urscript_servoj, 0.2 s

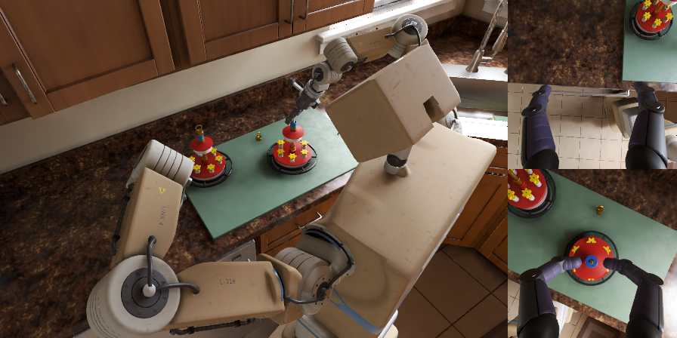R joints 128 38 -113 114 -68 1 -113, 470 -247 208, 46 6 -88, 14 -99 0, 30, tips 0 -24 130, 0 23 131. L joints 156 56 -125 120 -73 18 -129, 407 351 294, 46 -8 -88, -17 -98 0, 126, tips 0 75 146, 0 -74 147. Torso joints 562. Base. Camera -127 521 917, 52 -49 -70, -72 -70 -4
servoj([2.2256, 0.6634, -1.9777, 1.9850, -1.1793, 0.0125, -1.9671]) # right
rq_move(194) # right
set_thumb([0.000, -0.024, 0.130]) # right
set_index([0.000, 0.023, 0.131]) # right
servoj([2.7270, 0.9791, -2.1871, 2.0887, -1.2815, 0.3198, -2.2464]) # left
rq_move(0) # left
set_thumb([0.000, 0.075, 0.146]) # left
set_index([0.000, -0.074, 0.147]) # left
set_torso([0.562])
set_base([0.000, 0.000, 0.0000])

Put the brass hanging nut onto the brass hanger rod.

servoj([2.2387, 0.6569, -1.9700, 1.9728, -1.1909, 0.0329, -1.9712]) # right
rq_move(195) # right
set_index([0.000, 0.023, 0.130]) # right
servoj([2.7261, 0.9789, -2.1873, 2.0873, -1.2807, 0.3198, -2.2471]) # left
set_base([0.000, 0.000, 0.0002])
